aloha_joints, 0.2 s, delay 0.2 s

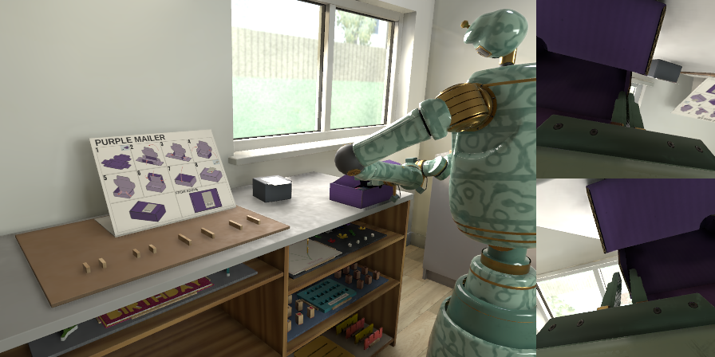R joints 63 38 -101 120 -1 -101 133, 510 -122 121, 98 6 -19, -6 100 1, 16. L joints 67 26 -108 116 19 -126 151, 498 93 120, 98 8 -19, -8 100 -1, 2. Torso joints 308. Base. Camera -396 1175 440, 79 -57 -23, -59 -81 1
[1.176, 0.455, -1.882, 2.032, 0.328, -2.198, 2.631, 0.02, 1.093, 0.667, -1.771, 2.094, -0.019, -1.758, 2.326, 0.14, 0.308, 0.000, 0.000, 0.000]

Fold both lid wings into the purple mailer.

[1.178, 0.458, -1.879, 2.036, 0.333, -2.196, 2.631, 0.00, 1.111, 0.822, -1.772, 2.298, 0.087, -1.773, 2.285, 0.14, 0.307, 0.000, 0.000, 0.000]
